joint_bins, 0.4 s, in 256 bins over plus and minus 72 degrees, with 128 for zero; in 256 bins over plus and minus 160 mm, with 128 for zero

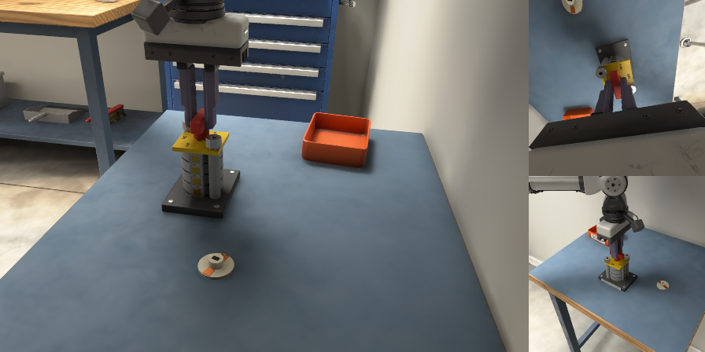R joints -19 97 89 99 84 90 33, 684 -268 113, 0 0 -100, -92 40 0, 14. Torso joints 614. Camera 627 -784 322, 23 84 -49, 97 -25 3

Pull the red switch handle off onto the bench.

128 130 126 127 126 130 128 0 128
